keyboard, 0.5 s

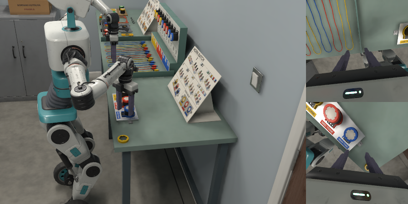R -101 852 1370, 0 100 1, 76 1 -65, 67. L -214 805 1910, 0 100 0, 20 0 -98, 60. Base. Camera 937, 2 50 86, 100 -5 0

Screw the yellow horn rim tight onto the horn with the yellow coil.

R> d1 f2 s82 q53
